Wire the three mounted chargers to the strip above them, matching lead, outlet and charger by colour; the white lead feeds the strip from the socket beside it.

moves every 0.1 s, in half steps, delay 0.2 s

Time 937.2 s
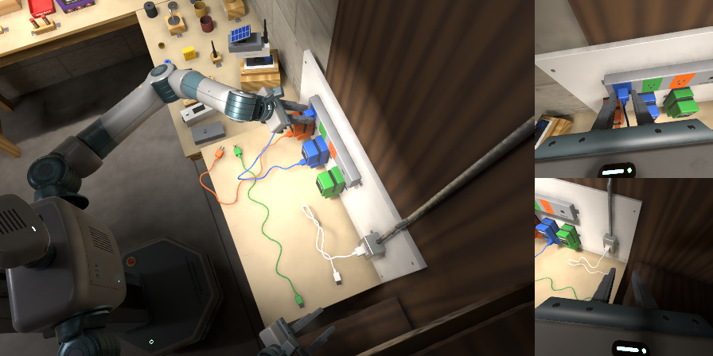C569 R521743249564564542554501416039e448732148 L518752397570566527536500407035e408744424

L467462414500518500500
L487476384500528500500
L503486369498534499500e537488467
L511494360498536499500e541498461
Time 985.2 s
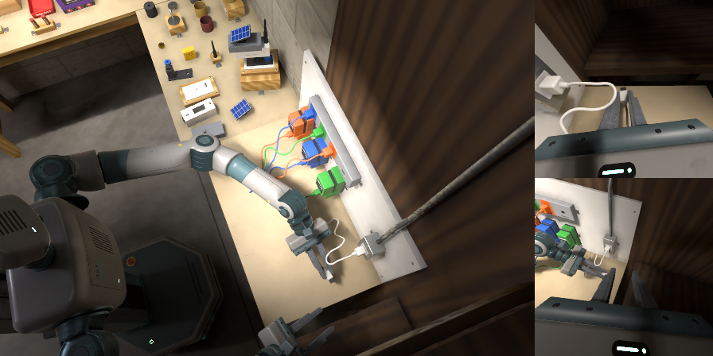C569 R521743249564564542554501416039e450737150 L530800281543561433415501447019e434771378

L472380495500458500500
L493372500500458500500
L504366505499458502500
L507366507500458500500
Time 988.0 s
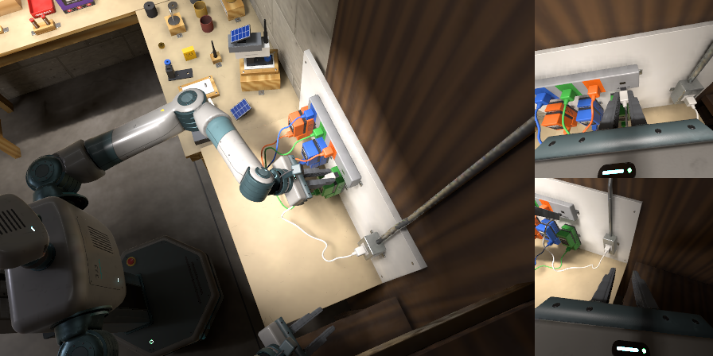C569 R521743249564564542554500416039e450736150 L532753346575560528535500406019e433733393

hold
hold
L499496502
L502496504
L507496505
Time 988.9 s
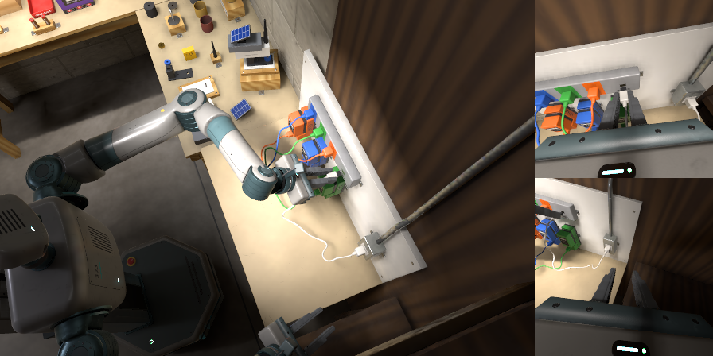C569 R521743249564564542554501416039e450736150 L534752346575560528535500406019e433733392

L510498507
L510498507
L508498506
L510496507
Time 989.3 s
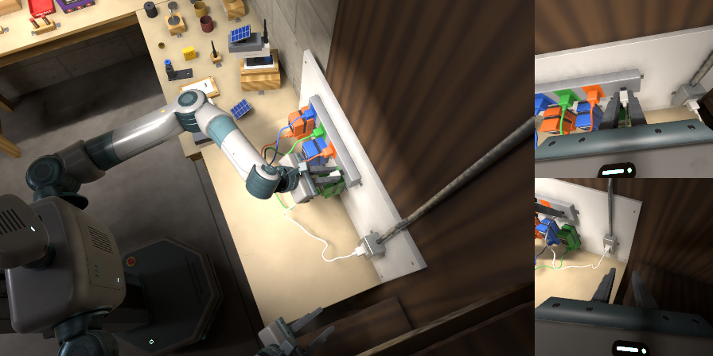C569 R521743249564564542554501416039e450736150 L536753347575560528535500406019e433733392

L514496507
L514496507
L514496507
L516496508
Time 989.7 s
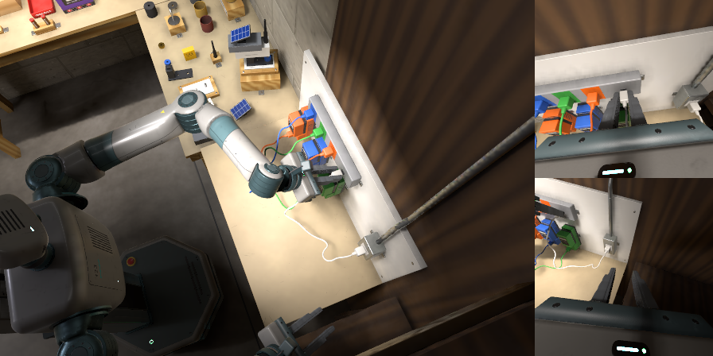C569 R521743249564564542554500416039e450736150 L537753348574561528535501406019e433733391

L519496511
L518496510
hold
hold
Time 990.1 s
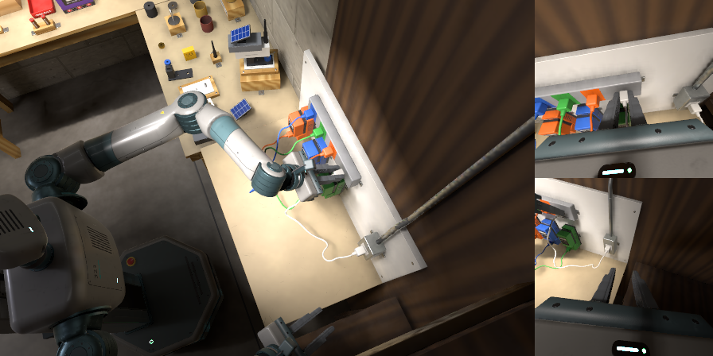C569 R521743249564564542554500416039e450736150 L539753348574561528535501406019e434733390

hold
L502496504
L493496500501500496500
L491496499
L491496499
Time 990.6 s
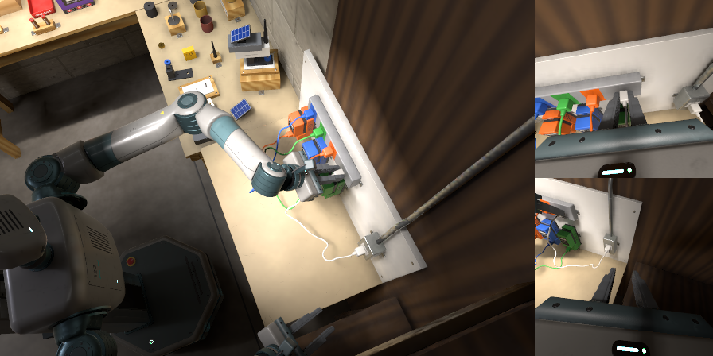C569 R521743249564564542554500416039e450736150 L539753348574561528535501406019e434733390

hold
hold
hold
hold
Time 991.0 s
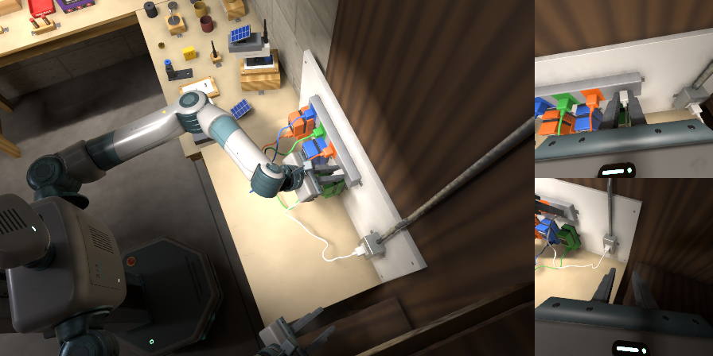C569 R521743249564564542554501416039e450736150 L539753348575560529536500407019e434733391

L494496501500500500520
hold
hold
L494496501
L489492498
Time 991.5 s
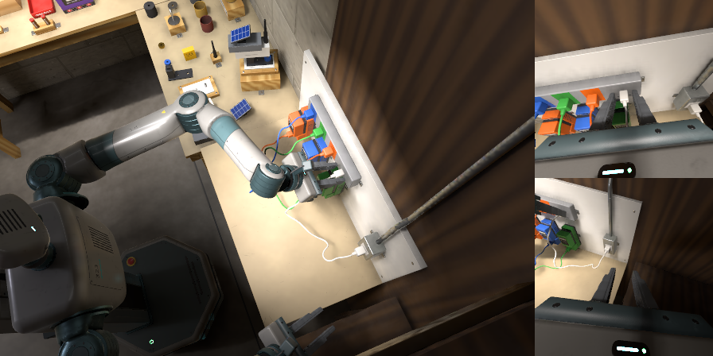C569 R521743249564564542554501416039e450736150 L538752348575560529535500407039e434733391

L477484494
L462470488
L445456482
L426446474
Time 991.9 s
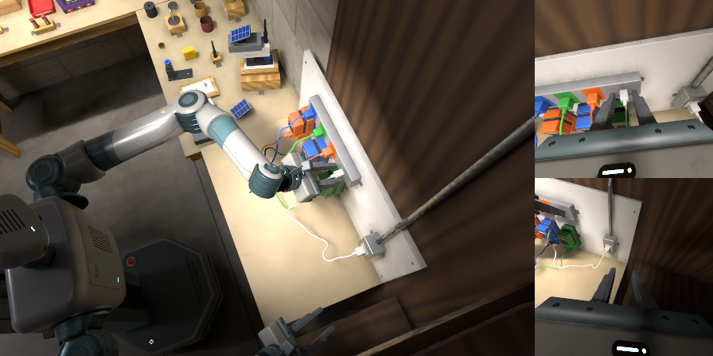C569 R521743249564564542554501416039e450736150 L537752347575560529536500407039e433733391

L409444467
L393442461e487442508
L384444457e478410511
L383448459e469382510
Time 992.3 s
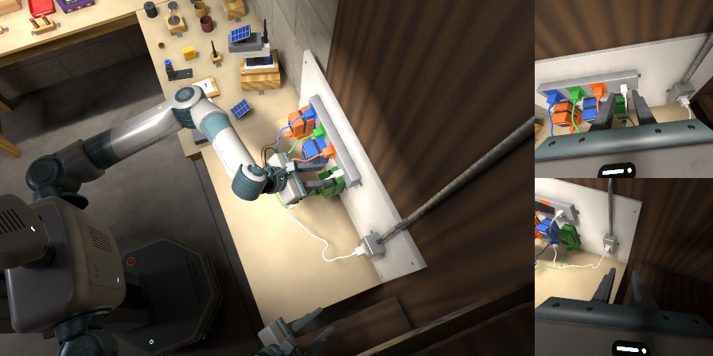C569 R521743249564564542554501416039e450736150 L526744343575560528535500406039e432728393

L386452461e461366505
L402460467e462382498
L417468472e466402494
L440476481e474430492
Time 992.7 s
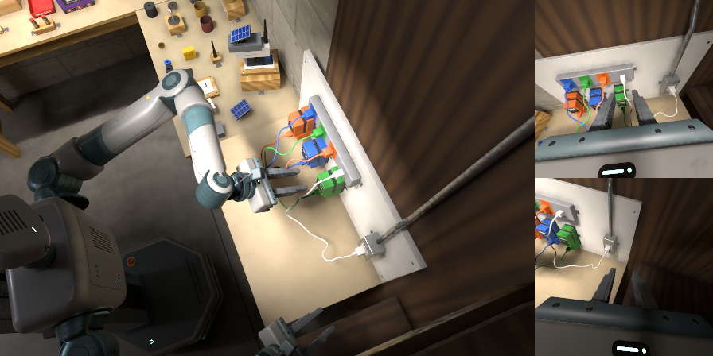C569 R521743249564564542554501416039e450737150 L505734335576559528535500406039e426706395

L459484489e480448494
L476490496
L487496498
hold
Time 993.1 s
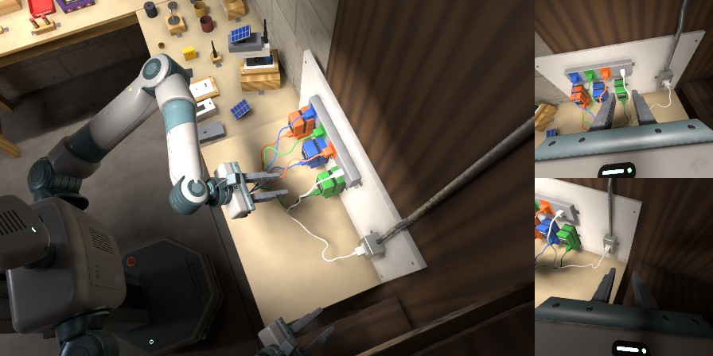C569 R521743249564564542554501416039e451737150 L496730332575560529535500407039e422695394

hold
hold
hold
hold
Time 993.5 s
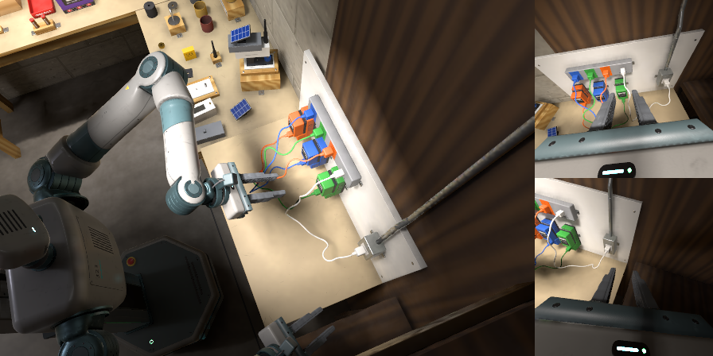C569 R521743249564564542554501416039e450737150 L495730332575560529536500407039e421695394

hold
hold
hold
hold
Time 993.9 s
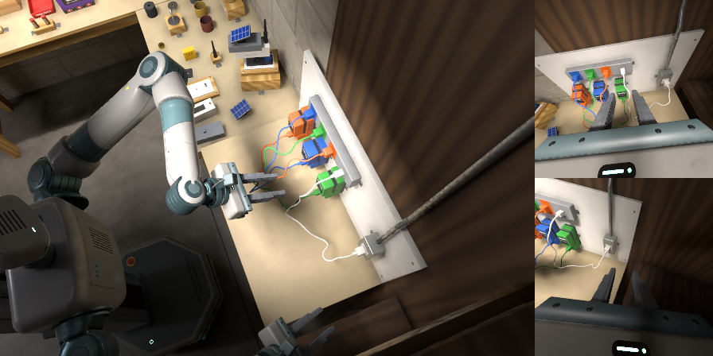C569 R521743249564564542554501416039e450737150 L495730332575560529536500407039e421695394

hold
hold
hold
hold
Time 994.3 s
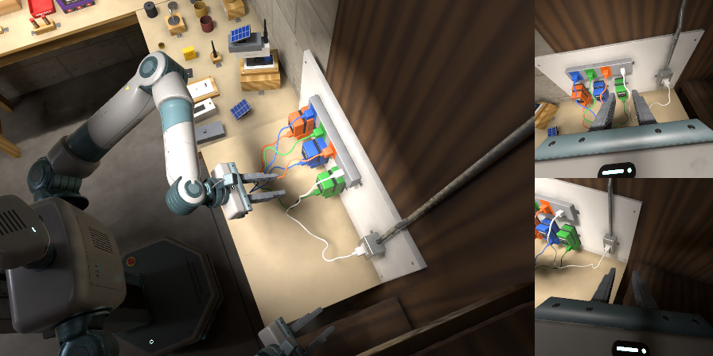C569 R521743249564564542554501416039e450737150 L495730332575560529536500407039e421695394

done
